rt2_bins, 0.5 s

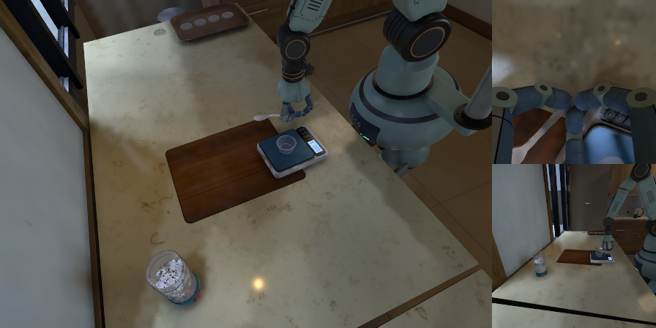R 264 -61 39, -6 2 -100, 2 100 2, 7, tips 0 -12 132, 9 5 132, -10 6 132. Camera 606 503 659, -17 -58 -79, -92 38 -8

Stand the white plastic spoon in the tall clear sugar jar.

0 133 132 135 133 129 123 248 128 128 128 128 128 128 128 128 128
